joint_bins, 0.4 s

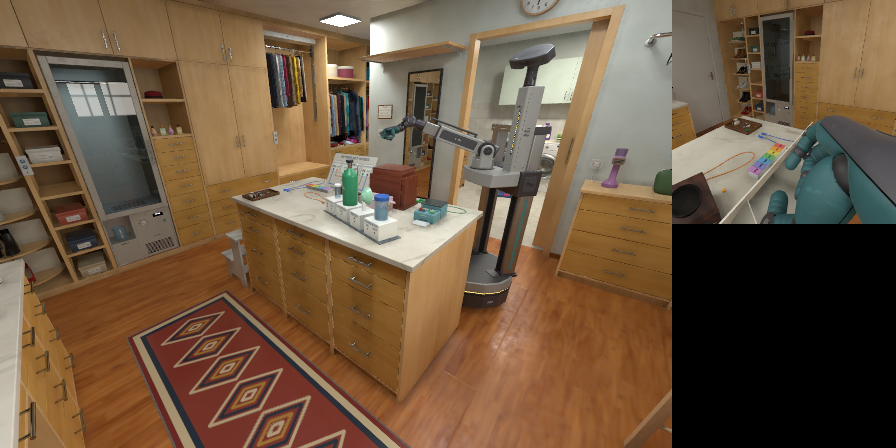R joints 22 110 76 22 -52 24, 727 -173 1259, 53 42 -73, 76 -63 19, 10, tips 17 27 104, 18 68 105, 6 36 87, -9 31 78, -19 32 71. Torso joints 681. Base. Camera 1314 1856 1475, -9 -92 -39, -99 12 -3

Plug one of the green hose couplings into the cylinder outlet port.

128 128 128 128 128 128 29 128 128 128 128 128 128 128 128 128 128 128 128 128 128 128 128 98 205 118
